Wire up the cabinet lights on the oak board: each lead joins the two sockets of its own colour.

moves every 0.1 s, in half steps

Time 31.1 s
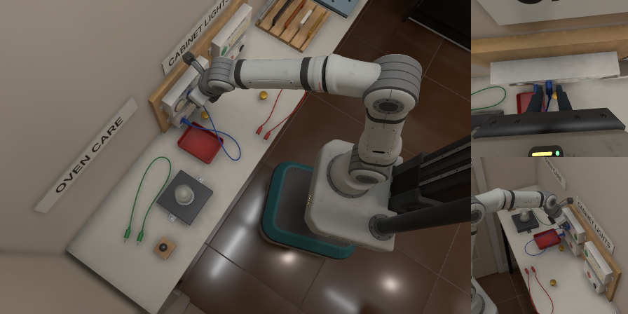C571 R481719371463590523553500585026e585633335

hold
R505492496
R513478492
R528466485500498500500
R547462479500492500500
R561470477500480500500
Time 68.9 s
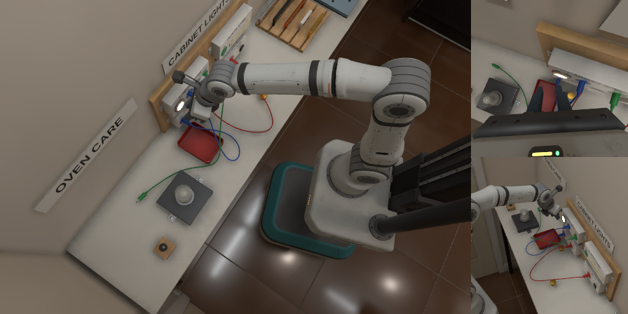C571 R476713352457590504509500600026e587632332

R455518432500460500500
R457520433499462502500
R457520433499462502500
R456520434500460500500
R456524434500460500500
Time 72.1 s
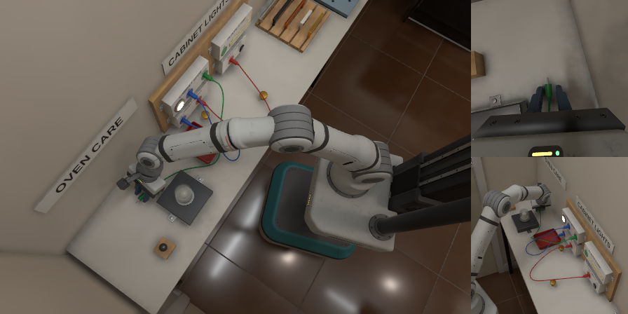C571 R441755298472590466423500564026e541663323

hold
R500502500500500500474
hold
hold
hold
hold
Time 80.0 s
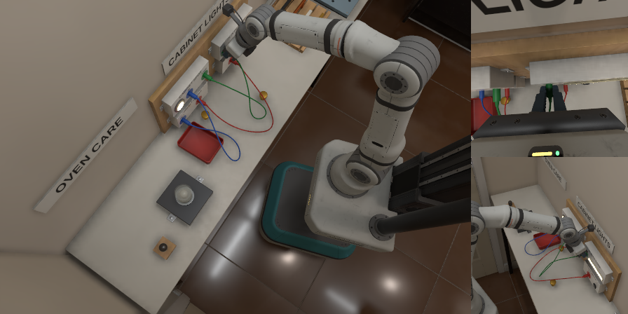C571 R505719412463590524554500584013e593632345

R501498498
hold
hold
R501498498500498500513
hold
hold
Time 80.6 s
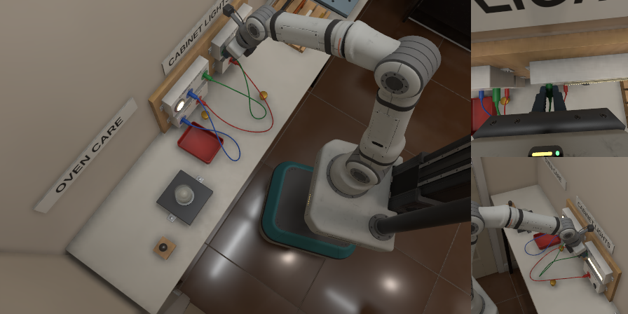C571 R505719412463590524553500585016e594632345

hold
hold
hold
R503498500
R508486496
R514472490500500500504
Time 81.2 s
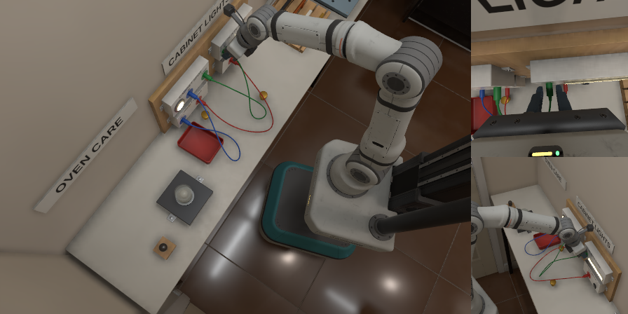C571 R506718411462590524553500585026e595631344

R527456482
R539448476500500500516
R552446468
R559452461500500500516
R563458459
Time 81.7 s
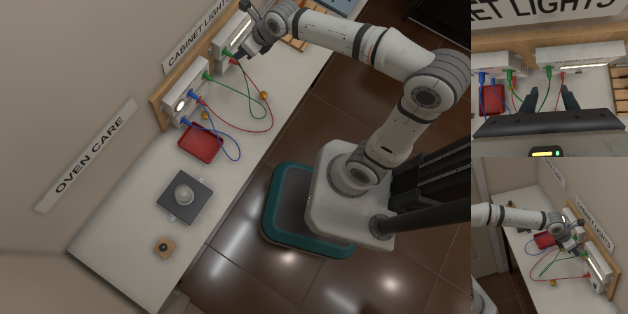C571 R517706404462589524553500585050e607628334

R562462461498500499516
R557466464
R552470468500500500507
R540478474
R526486484
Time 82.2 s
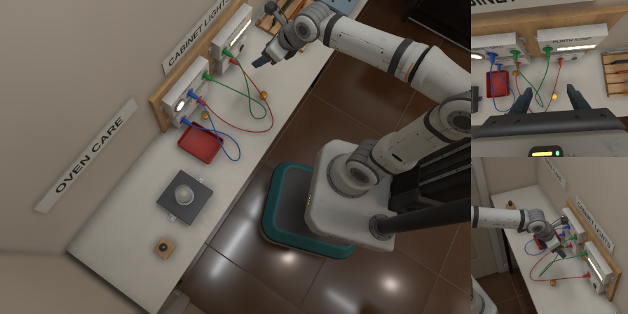C571 R531697395462589524553500585070e622627322

R510494492
hold
hold
hold
hold
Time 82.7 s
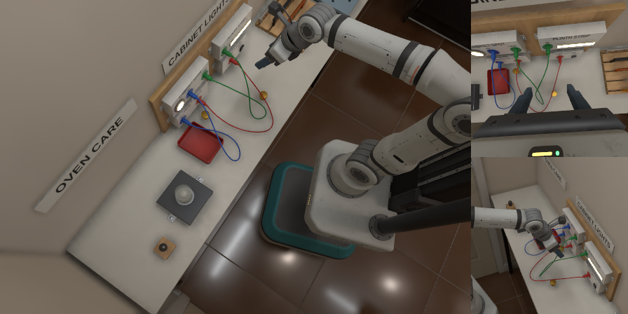C571 R532697394462589524553500585070e623627321

hold
hold
hold
hold
hold
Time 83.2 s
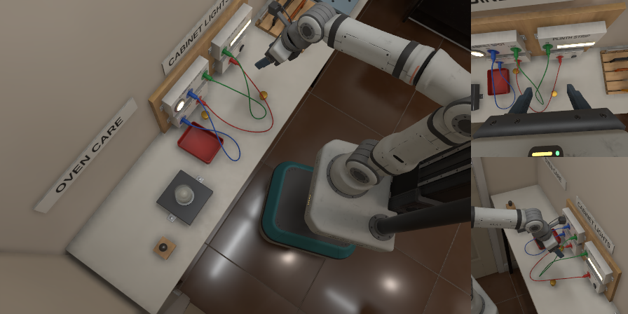C571 R532697394462589524553500585070e623627321

done
